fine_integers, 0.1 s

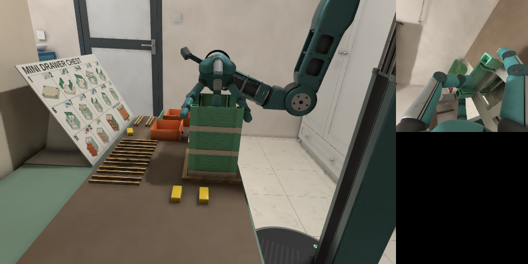R 292 293 218, -33 85 -41, 14 -38 -91, 105, tips 0 14 135, 72 42 152, -74 43 152. Base. Camera 138 769 345, 35 -86 -38, -92 -40 5
29209,29327,21849,-19682,-3628,2411,10482,0,1406,13469,7189,4151,15232,-7367,4253,15164,0,0,0

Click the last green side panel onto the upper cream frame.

29216,29326,21854,-19681,-3627,2411,10508,0,1404,13469,7208,4088,15242,-7318,4294,15131,17,-2,-2
